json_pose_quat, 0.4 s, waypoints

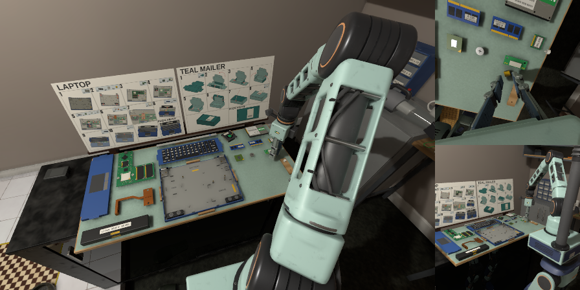R 485 -251 56, 0 0 -100, 58 -82 0, 27. Base. Camera -2 117 686, 68 -16 -72, -23 -97 0
{"arm": {"position": [0.485, -0.251, 0.056], "rotation": [0.001, 0.953, 0.303, 0.000], "gripper": 0.027}, "base": [0.000, 0.000, 0.000]}

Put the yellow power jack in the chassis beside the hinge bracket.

{"arm": {"position": [0.485, -0.252, 0.043], "rotation": [0.000, 0.953, 0.304, 0.002]}}
